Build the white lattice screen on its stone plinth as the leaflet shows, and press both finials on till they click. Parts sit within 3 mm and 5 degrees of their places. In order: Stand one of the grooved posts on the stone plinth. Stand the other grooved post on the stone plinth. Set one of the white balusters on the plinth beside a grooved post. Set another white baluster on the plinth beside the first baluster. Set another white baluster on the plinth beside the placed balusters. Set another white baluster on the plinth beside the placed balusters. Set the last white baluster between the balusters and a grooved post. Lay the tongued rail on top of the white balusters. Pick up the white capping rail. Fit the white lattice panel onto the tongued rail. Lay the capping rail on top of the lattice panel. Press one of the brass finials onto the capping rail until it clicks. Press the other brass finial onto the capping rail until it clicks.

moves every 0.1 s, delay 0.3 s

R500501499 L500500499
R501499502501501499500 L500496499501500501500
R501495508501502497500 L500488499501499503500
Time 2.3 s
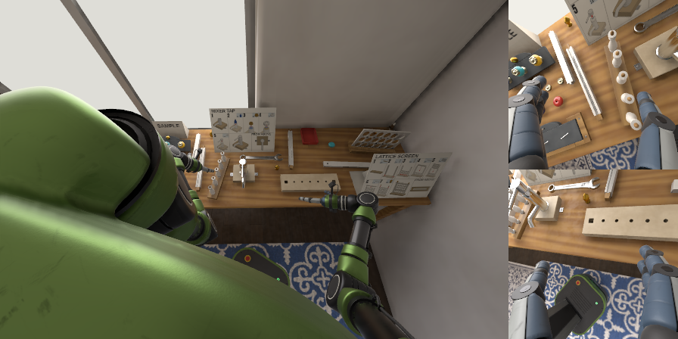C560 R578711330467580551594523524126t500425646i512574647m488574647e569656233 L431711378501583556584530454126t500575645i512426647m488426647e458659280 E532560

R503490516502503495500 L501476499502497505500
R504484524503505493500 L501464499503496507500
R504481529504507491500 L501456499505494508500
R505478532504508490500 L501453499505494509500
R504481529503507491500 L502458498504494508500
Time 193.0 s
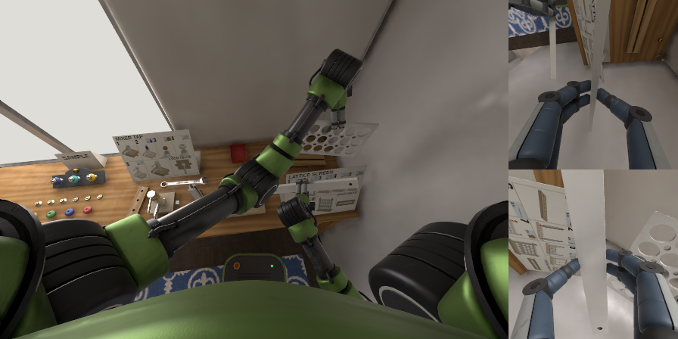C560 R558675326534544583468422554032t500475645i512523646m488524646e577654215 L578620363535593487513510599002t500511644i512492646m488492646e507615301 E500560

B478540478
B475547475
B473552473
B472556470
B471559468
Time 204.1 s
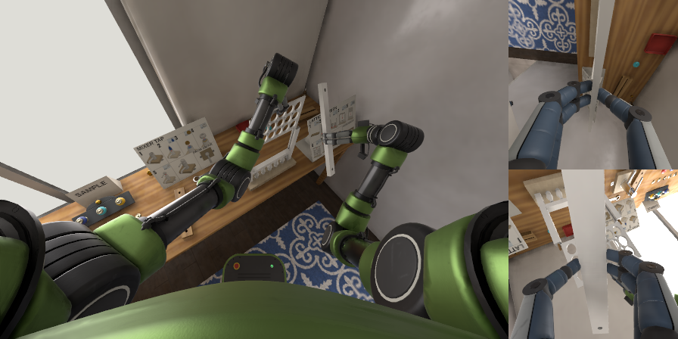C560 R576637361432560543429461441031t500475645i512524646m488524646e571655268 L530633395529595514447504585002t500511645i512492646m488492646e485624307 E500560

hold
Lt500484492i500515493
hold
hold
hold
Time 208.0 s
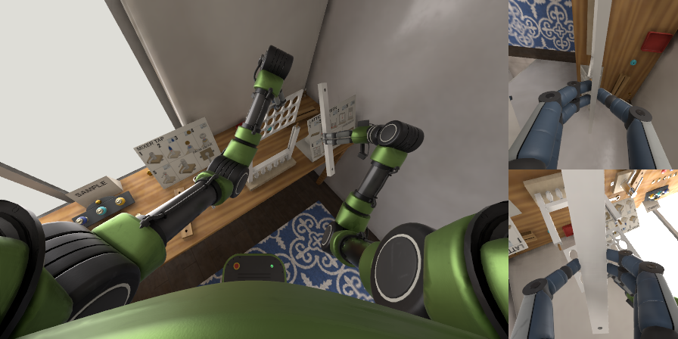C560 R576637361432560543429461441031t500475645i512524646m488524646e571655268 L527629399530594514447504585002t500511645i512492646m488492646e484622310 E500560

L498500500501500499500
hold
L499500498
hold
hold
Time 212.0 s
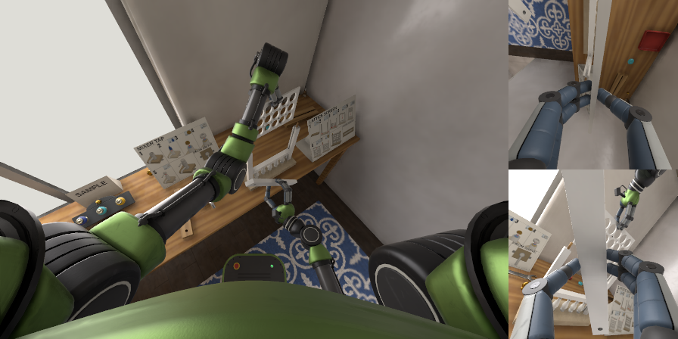C560 R524667326474480594578438508031t500475645i512524646m488524646e567645193 L524629403531594515447504585002t500511645i512492646m488492646e483620312 E500560

R510506496488507527500 Lt500484493i500516492m500514494
R508506496490506522500
R506505497492505517500
R503503497495503511500
hold
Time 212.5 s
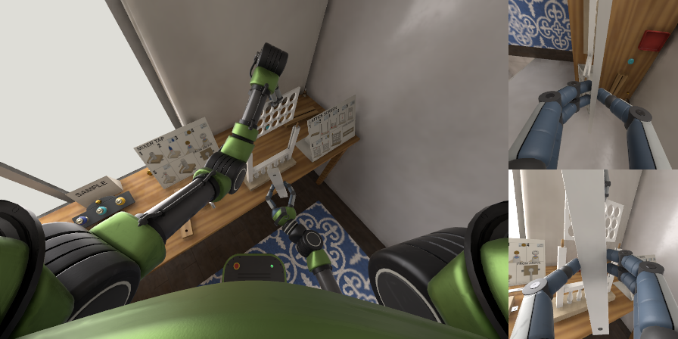C560 R530670324493492599598481505031t500475645i512524646m488524646e572643191 L524629403531594515447504585002t500511645i512492646m488492646e482620312 E500560

R499501498
hold
hold
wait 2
R498501498
hold
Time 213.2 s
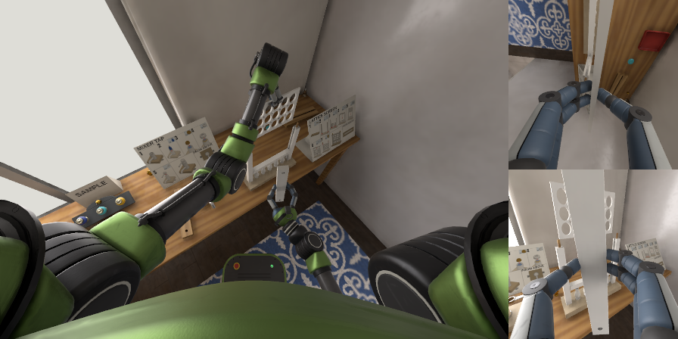C560 R531671324496496600600491503031t500475645i512524646m488524646e573643191 L524629403531594515447504585002t500511645i512492646m488492646e483620312 E500560

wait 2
L502501494499500501500
L506503490
L512505485498500502500
L514507482498500502500
L512507484498500502500
L508508487
L504505493499500501500
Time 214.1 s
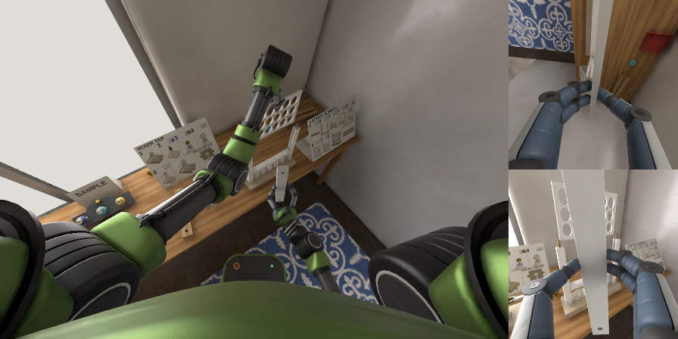C560 R531671324496496600600491503031t500475645i512524646m488524646e574643191 L528630399529595513447504584002t500511645i512492646m488492646e485621310 E500560

hold
hold
hold
hold
R498501498
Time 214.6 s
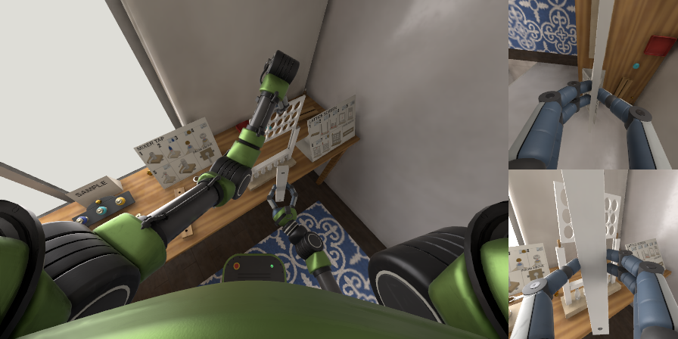C560 R531671324496496600600491503031t500475645i512524646m488524646e573643191 L530632396527595512447505584002t500511645i512492646m488492646e486622309 E500560

hold
hold
hold
L498500498
L498500497501500499500
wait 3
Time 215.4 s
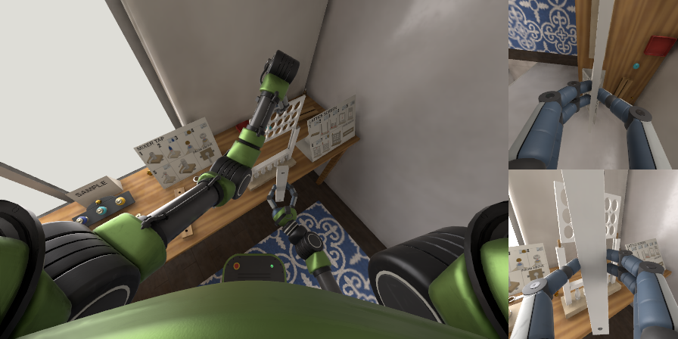C560 R531671324496496600600491503031t500475645i512524646m488524646e574643191 L530632396527595512447505584002t500511645i512492646m488492646e486622309 E500560

hold
hold
hold
L498500499
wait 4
L499502499
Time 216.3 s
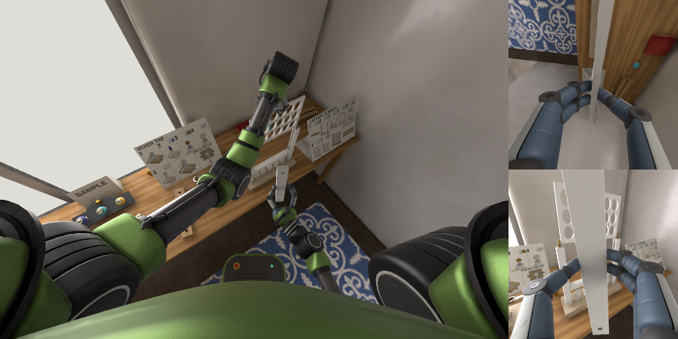C560 R531671324496496600600491503031t500475645i512524646m488524646e574643191 L530632396528595512447505584002t500511645i512492646m488492646e486623308 E500560

L499504499
L499506499
L499506499
L500505499
L501504500
L501504500
L499505499
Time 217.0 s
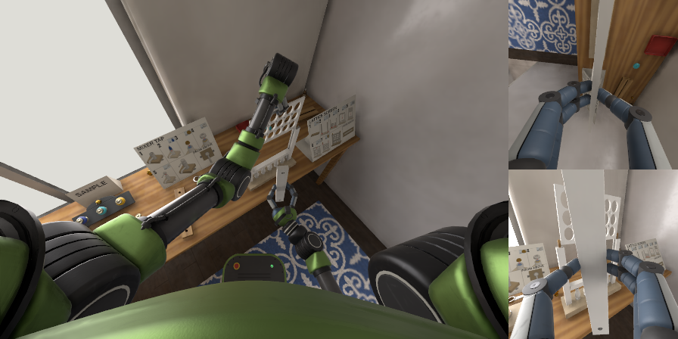C560 R531671324496496600600491503031t500475645i512524646m488524646e574643191 L530634396528595512447505584002t500511645i512492646m488492646e485623308 E500560

L498506498
L496506497501500499500
L495505496501500498500
L494504496501500498500
L495503496
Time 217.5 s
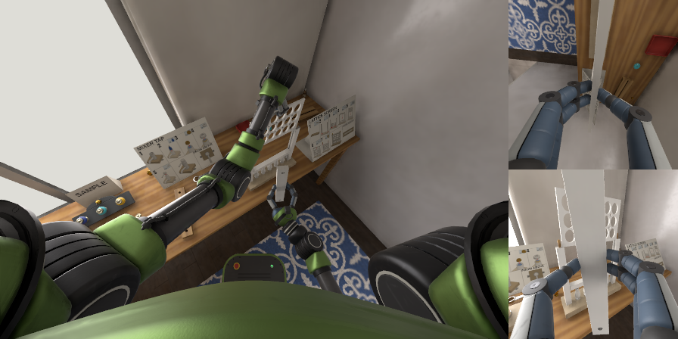C560 R531671324496496600600491503031t500475645i512524646m488524646e574643191 L530636396528595512447505584002t500511645i512492646m488492646e485624308 E500560

hold
hold
hold
hold
hold
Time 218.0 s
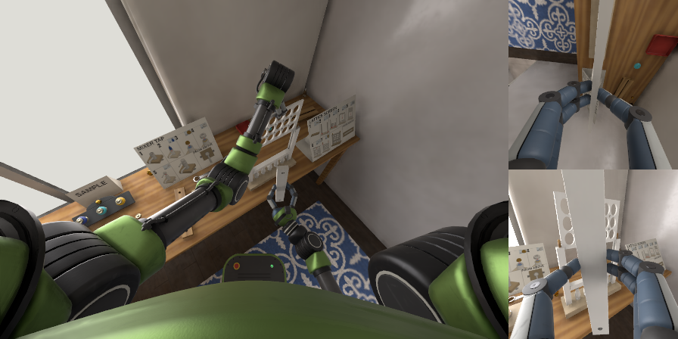C560 R531671324496496600600491503031t500475645i512524646m488524646e574643191 L529638395530595513447505585002t500511645i512492646m488492646e484626306 E500560

L499501499
L499501500
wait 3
L499509499
L499520498
L498533498
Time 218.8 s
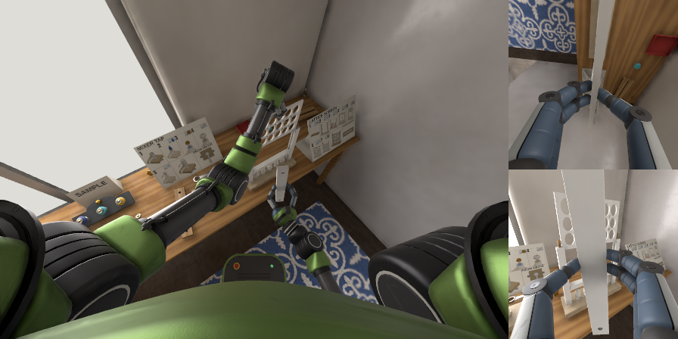C560 R531671324496496600600491503031t500475645i512524646m488524646e574643191 L529638395530595513447505585002t500511645i512492646m488492646e484626306 E500560

L498541498
L498545499501500499500
L499547499
L499547499
L499548498
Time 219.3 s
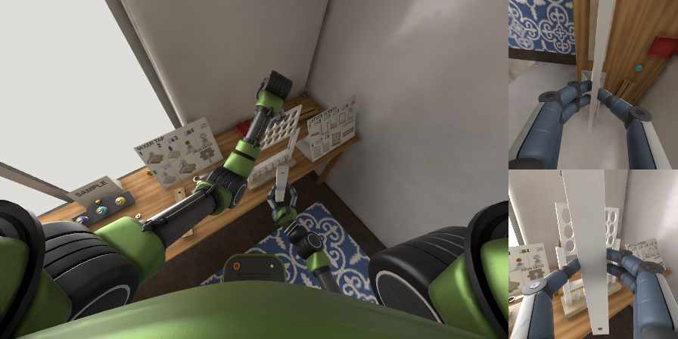C560 R531671324496496600600491503031t500475645i512524646m488524646e574643191 L529647395530595513447505585002t500511645i512492646m488492646e482629304 E500560

L499547498
L499546498
L499540499
L499534499
L498521499
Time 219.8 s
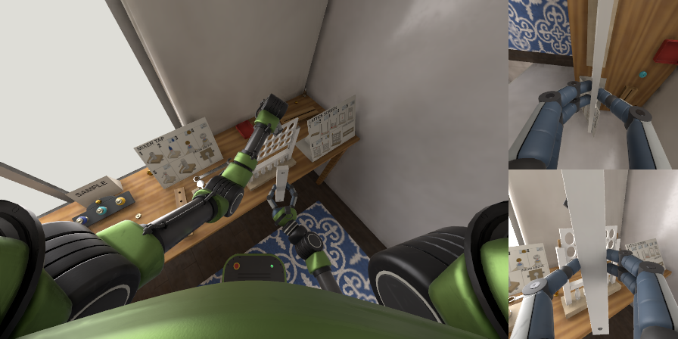C560 R531671324496496600600491503031t500475645i512524646m488524646e574643191 L529667395530594514447505585002t500511645i512492646m488492646e480635299 E500560

L498510498i500515493m500515493
hold
hold
L500500499
hold
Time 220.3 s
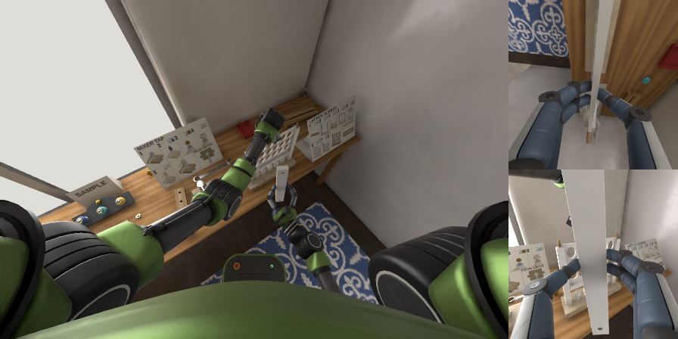C560 R531671324496496600600491503031t500475645i512524646m488524646e574643191 L529680395530594514447505585002t500511645i512492646m488492646e479636298 E500560

hold
L499501499
L499504500
L499506500
L500507500
L500506499
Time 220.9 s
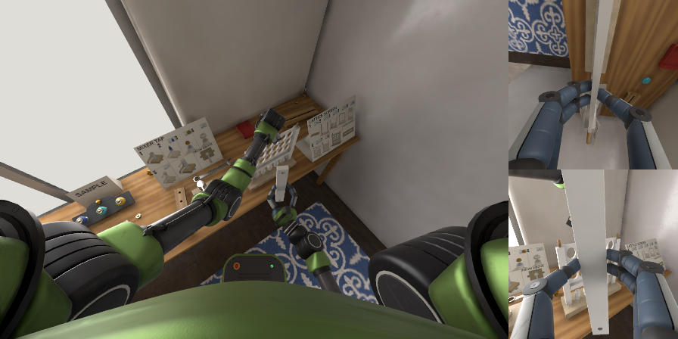C560 R531671324496496600600491503031t500475645i512524646m488524646e574643191 L529680395530594514447505585002t500511645i512492646m488492646e479636297 E500560

L500505499
L499503499
hold
hold
Lt500491496i500508496m500508496
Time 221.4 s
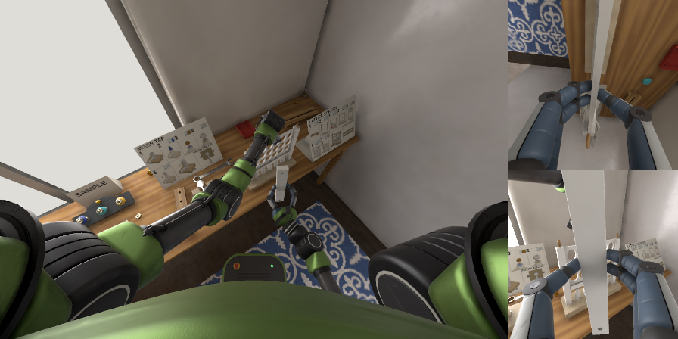C560 R531671324496496600600491503031t500475645i512524646m488524646e574643191 L529683395531594514447505585002t500511645i512492646m488492646e479636298 E500560

Lt500499500i500501500m500501500
Lt500501500i500499500m500499500
Lt500503500i500498500m500498500
Lt500503500i500497500m500496500
Lt500507500i500491500m500491500
Lt500508500i500490500m500490500
Lt500506500
hold
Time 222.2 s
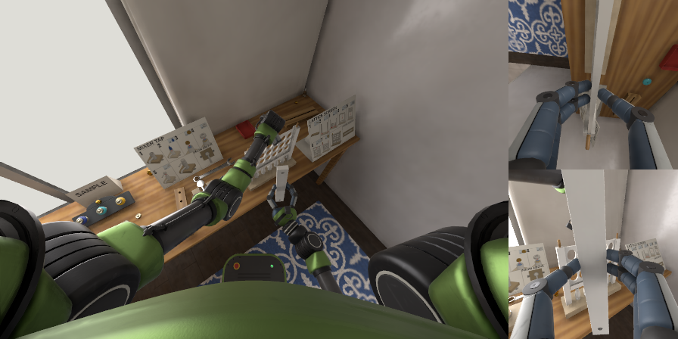C560 R531671324496496600600491503031t500475645i512524646m488524646e574643192 L529683395530594514447505585010t500515645i512489646m488488646e479636298 E500560

hold
R497502501498500501500
R494503507496499504500 L499500499
R490504516491498507500 L498497499
R486506526486497511500 L496490498
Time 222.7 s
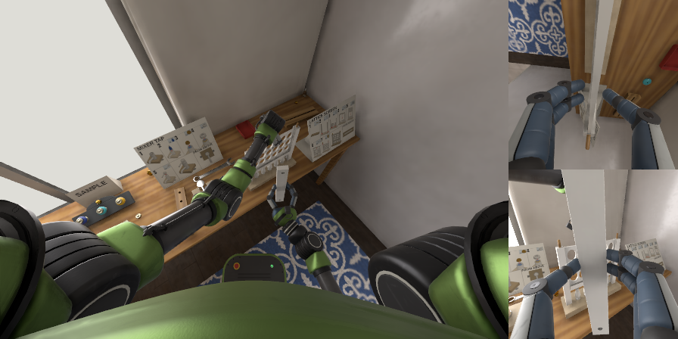C560 R531671324496496600600491503031t500475645i512524646m488524646e574643192 L529683395530594514447505585025t500522645i512480646m488479646e479636298 E500560

R482507535481497514500 L492481497501499499500
R478507543477497515500 L488473496504497497500
R478506549473498514500 L482466495509495495500
R481504553471499513500 L475460495514492492500
R487502553469502511500 L467454495518490492500
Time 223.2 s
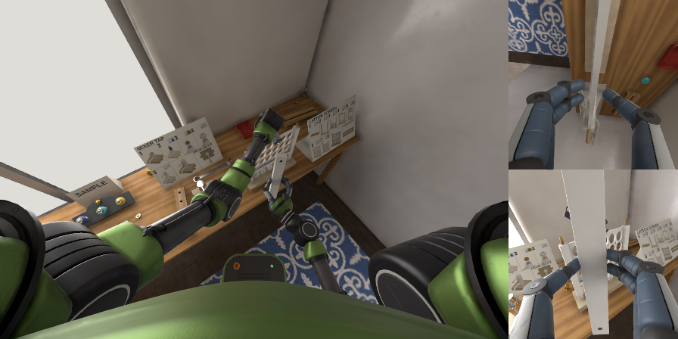C560 R526673334492513599600506507031t500475645i512524646m488524646e571647198 L528679395531594515446504584026t500522645i512480646m488479646e478637297 E500560

R496500550468505510500 L461450494519489494500
R504498545468508509500 L457447493519488497500
R512495540468510508500 L456447493516488501500
R517493535469512507500 L457450492514488504500
R521492531470514506500 L460455492511489506500
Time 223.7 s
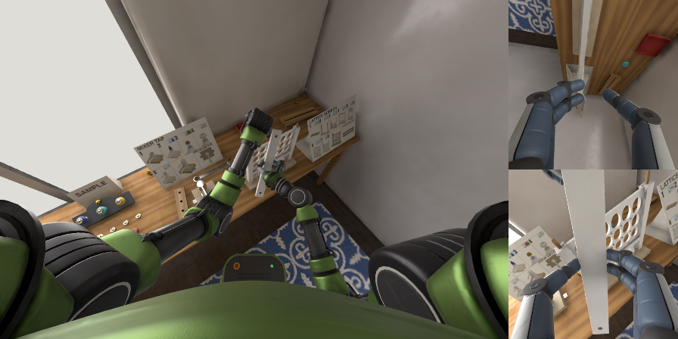C560 R520674356488551585597525499031t500475645i512524646m488524646e563657221 L516660394536585539436492576026t500522645i512480646m488479646e471646287 E500560

R521491527471516506500 L466462493508490506500
R521490525472518505500 L473471494506492505500
R520489522473519505500 L481480496504494504500
R520490520474520504500
R519490518475521504500
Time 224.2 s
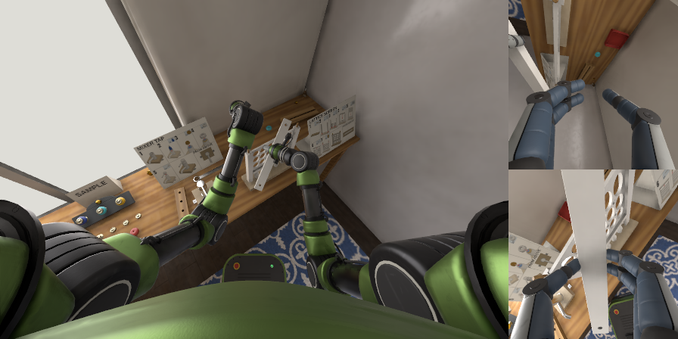C560 R528672370494582557591528469031t500475645i512524646m488524646e558659248 L499640391524578558426476563026t500522645i512480646m488479646e467649282 E500560

R519490517476522504500
R517490515478522503500
R516491513480522503500
R513492511482519502500
R511493508486516501500 L499500498
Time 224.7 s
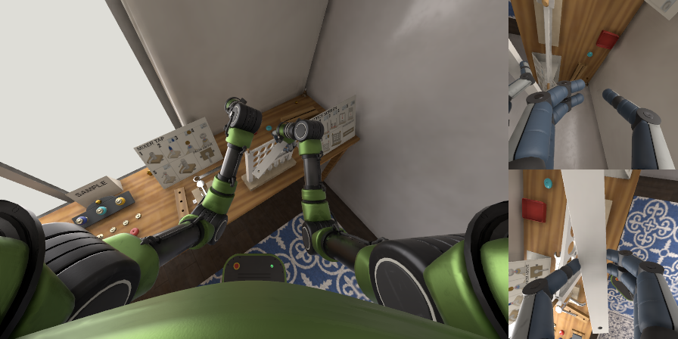C560 R537669378500597523574515435031t500475645i512524646m488524646e556655272 L495636391519577561424472559026t500522645i512480646m488479646e467649282 E500560

R507495505490511501500
R504497502495507500500
R501499500498503500500
hold
hold
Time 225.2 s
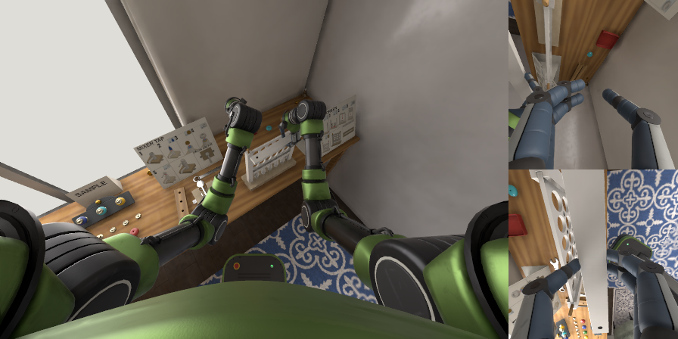C560 R542666382500600500555500417031t500475645i512524646m488524646e556648287 L495636391519577561424472559026t500522645i512480646m488479646e467649282 E500560

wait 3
R500500499
hold
hold
R495501508
R489502517
R482503527499500501500
R479504532
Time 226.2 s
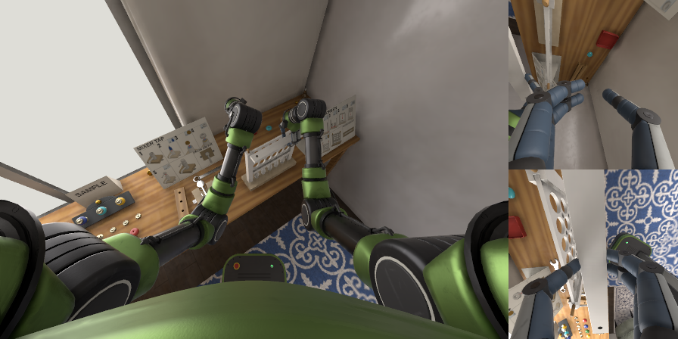C560 R543665382500600500554499416031t500475645i512524646m488524646e556647288 L495636391519577561424472559026t500522645i512480646m488479646e467649282 E500560

R479504532
R481504527
R487502517
hold
hold
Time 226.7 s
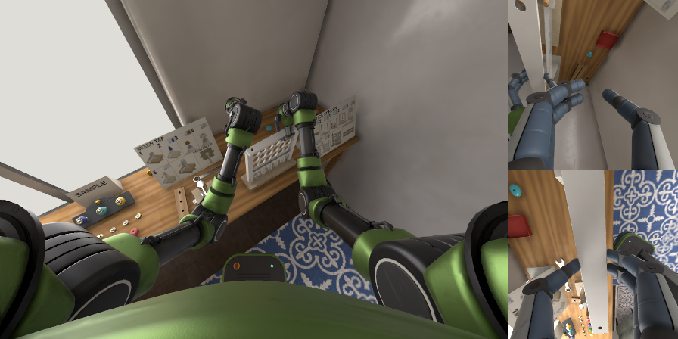C560 R536667393500600498554499416031t500475645i512524646m488524646e553642297 L495636391519577561424472559026t500522645i512480646m488479646e467649282 E500560

hold
hold
hold
hold
R500501499500500501500
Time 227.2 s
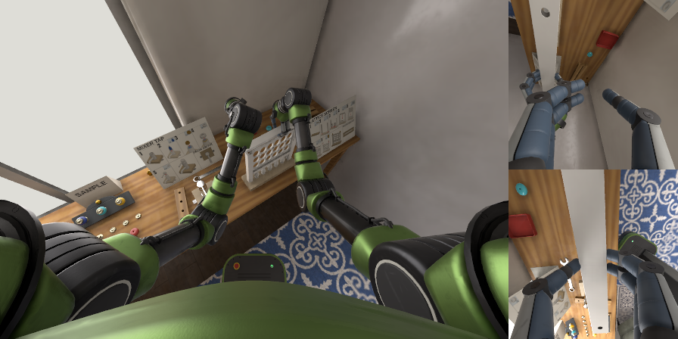C560 R533667397499600498554499416031t500475645i512524646m488524646e552639301 L495636391519577561424472559026t500522645i512480646m488479646e467649282 E500560

R500502499
R500503499
R500504499
R500504499
R499504498
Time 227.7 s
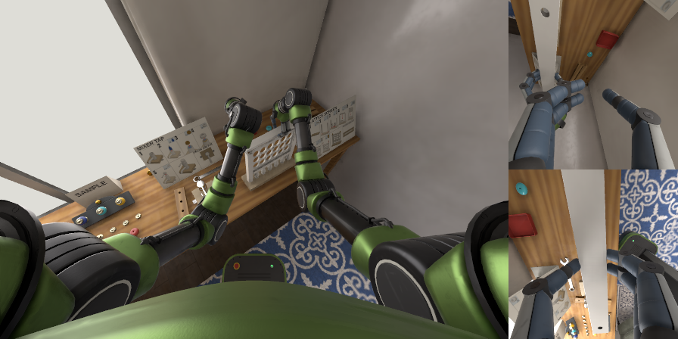C560 R533668397499600498554499416031t500475645i512524646m488524646e552639300 L495636391519577561424472559026t500522645i512480646m488479646e467649281 E500560

R499504498
R499504498
R500505499
R500506499
R500507499
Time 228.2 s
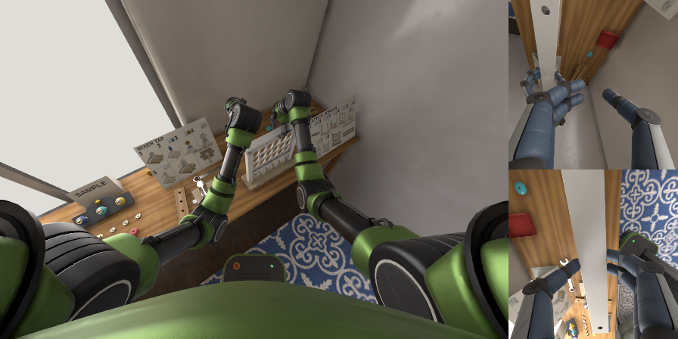C560 R533669397499600499554500416031t500475645i512524646m488524646e552639300 L495636391519577561424472559026t500522645i512480646m488479646e467649281 E500560

R500507499
R500507499
R499507499
R499507499
R499507499
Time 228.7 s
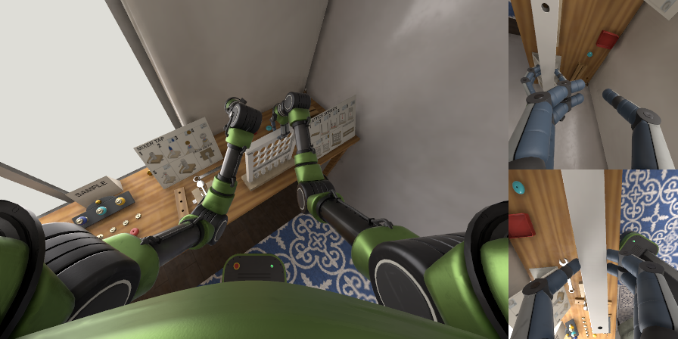C560 R533672397499600498554499416031t500475645i512524646m488524646e552640299 L495636391519577561424472559026t500522645i512480646m488479646e467649282 E500560

R500507499
R500507499
R500507499
R500506499
hold
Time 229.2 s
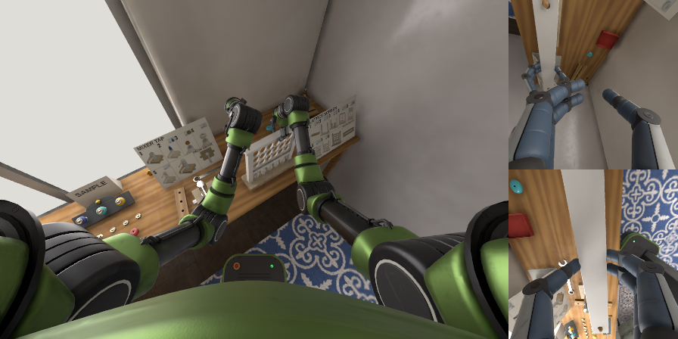C560 R533676397499600498554499416031t500475645i512524646m488524646e552640299 L495636391519577561424472559026t500522645i512480646m488479646e467649282 E500560

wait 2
R500502499t500515495i500486495m500487496
Rt500503500i500497500m500498500
Rt500499500i500501500m500501500
Rt500498500i500502500m500502500
Rt500497500i500503500m500503500
R499501499t500494500i500506500m500506500
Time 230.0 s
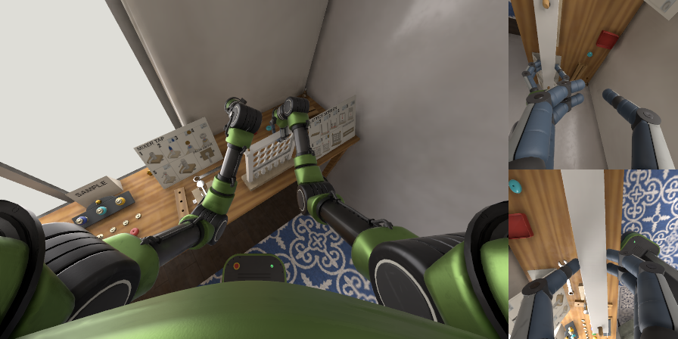C560 R533677398499600499554500416034t500474645i512525646m488525646e553640299 L495636391519577561424472559026t500522645i512480646m488479646e467649282 E500560

Rt500490500i500510500m500510500
hold
hold
hold
R500500499
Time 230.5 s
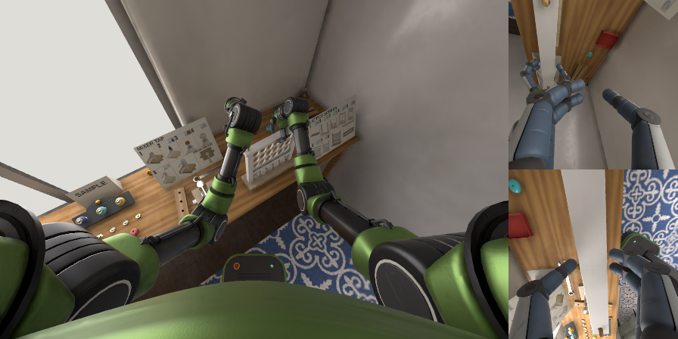C560 R533677397499600498554499416050t500465645i512533646m488533646e552640299 L495636391519577561424472559026t500522645i512480646m488479646e467649281 E500560

R500500499
R500497499i500501501
R500491499
R500484499
R500480499
R500481499
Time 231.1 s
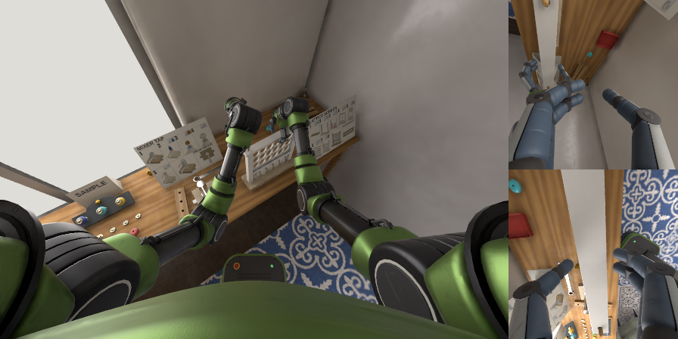C560 R533677397499600498554499416057t500462645i512537646m488536646e552640299 L495636391519577561424472559026t500522645i512480646m488479646e467649282 E500560

R500488499499500500500
hold
hold
hold
hold
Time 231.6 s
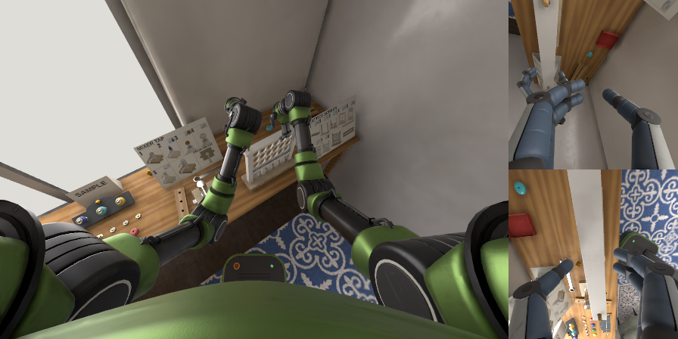C560 R533670398498600498554499416057t500462645i512537647m488536646e552639300 L495636391519577561424472559026t500522645i512480646m488479646e467649282 E500560

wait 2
R499499499e499501505 L500500499e504501508
Re499504506 Le504503510
Re499506506 Le505505511
R500500499e499506507 Le505505512
Re499507507 Le505506512
Re499508508 Le506507513
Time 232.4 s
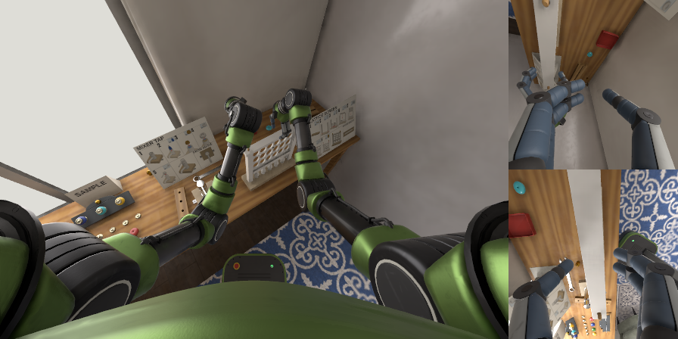C560 R533668398498600498554499416057t500462645i512537647m488536646e552639301 L495634391519577561424472559026t500522645i512480646m488479646e467649283 E500560

Re499509509 Le506508514
Re499510509 Le507509515
R500500499e499512510 Le507509517
Re499512511 Le508510518
Re499513512 Le508510519
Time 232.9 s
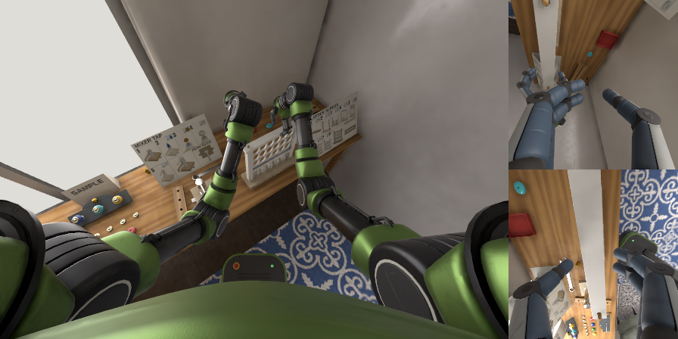C560 R533662397498600498554499416057t500462645i512537647m488536646e552637302 L495629391519577561424472559026t500522645i512480646m488479646e469647285 E500560

Re499513512 Le509510519
Re499513512 L500499498e509510520
Re498513513 Le509510520
Re498513514 Le509510521
Re498513514 L499500499e509509521
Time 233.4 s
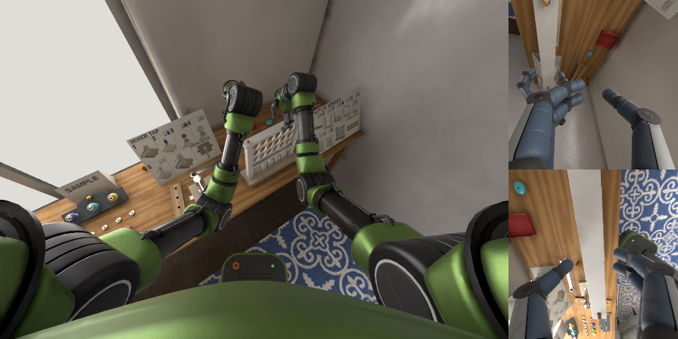C560 R534653398498600498554499416057t500462645i512537647m488536646e552635305 L495619391519577561424472559026t500522645i512480646m488479646e471644290 E500560

Re498512514 Le509509521
Re498511514 Le509508521
Re498511514 Le509507520
Re498510514 Le509506520
Re498510514 Le509506520
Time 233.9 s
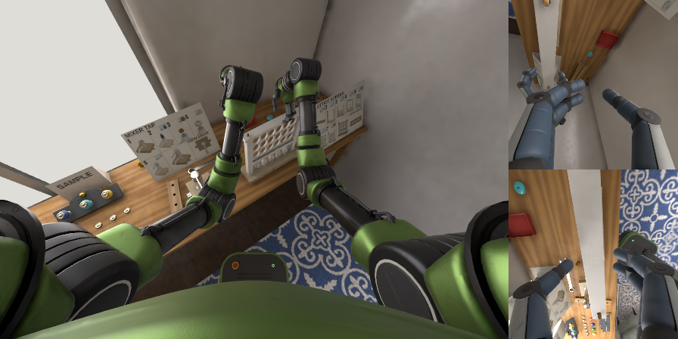C560 R534640398498600498554499416057t500462645i512537647m488536646e551631310 L495607391519577561424472559026t500522645i512480646m488479646e475639298 E500560

Re498510515 Le509506520
Re498510515 Le509505520
Re498509515 Le509504520
Re498508515 Le508504519
Re498508514 Le508503519
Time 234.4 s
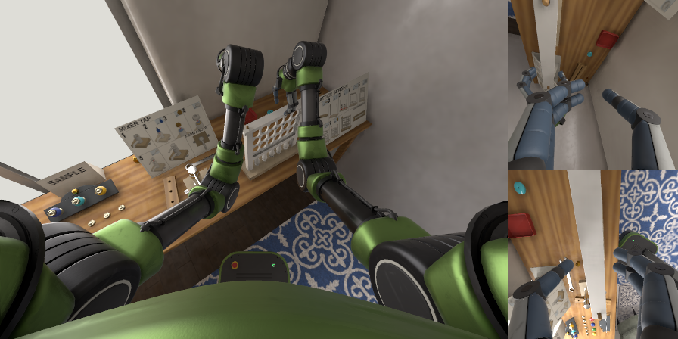C560 R534630398499600498554499416057t500462645i512537647m488536646e551626314 L495596391519577561424472559026t500522645i512480646m488479646e477632303 E500560

Re498507514 Le508502518
Re498506514 L500501498e507502518
Re498506514 Le507501517
Re498505514 Le507501517
Re498505513 L499501499e506500517
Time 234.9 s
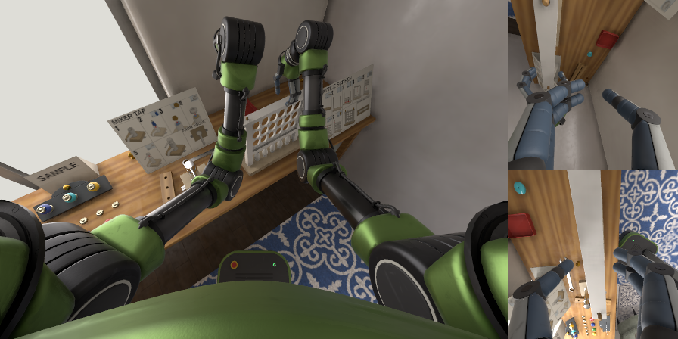C560 R534618398498600498554499416057t500462645i512537647m488536646e550620318 L495585391519577561424472559026t500522645i512480646m488479646e480625309 E500560

R499501499e499503512 L499501499e506499515
Re499502510 Le505498513
Re499500509 Le504497511
Re499500508 Le503497510
hold
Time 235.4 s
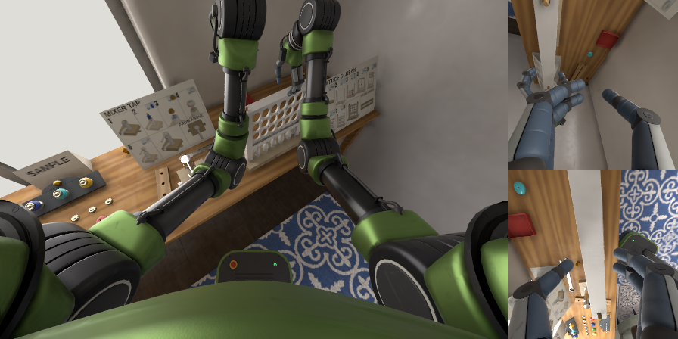C560 R533606398498600498554499416057t500462645i512537647m488536646e550614323 L495573391519577561424472559026t500522645i512480646m488479646e483616315 E500560

Re499498507 Le502496508
hold
hold
Re500496504 Le501494505
R500501498
